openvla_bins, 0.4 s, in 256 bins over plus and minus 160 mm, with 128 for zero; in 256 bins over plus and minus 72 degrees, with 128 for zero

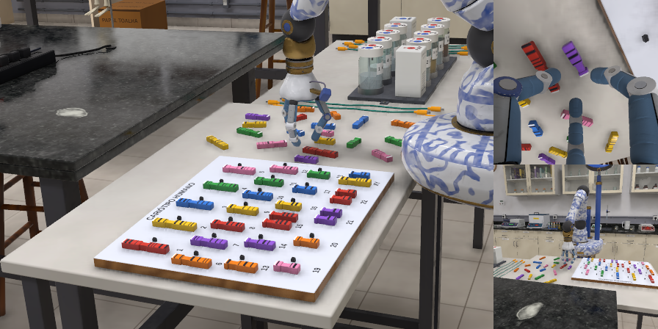R 123 -64 1835, 6 93 36, -100 7 -3, 41, tips 0 -28 146, 25 14 146, -25 14 147. Base. Camera 1506, -5 -93 -35

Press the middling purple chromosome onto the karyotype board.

129 141 133 128 128 128 73 128 128 128 128 128 128 128 128 128 128 128 128
